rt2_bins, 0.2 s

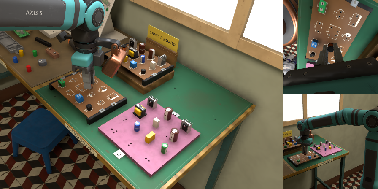R 584 163 47, 0 -1 -100, 84 55 0, 17. Camera 219 -410 561, 56 53 -63, 73 -68 7

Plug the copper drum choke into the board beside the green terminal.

0 126 160 127 128 130 76 255
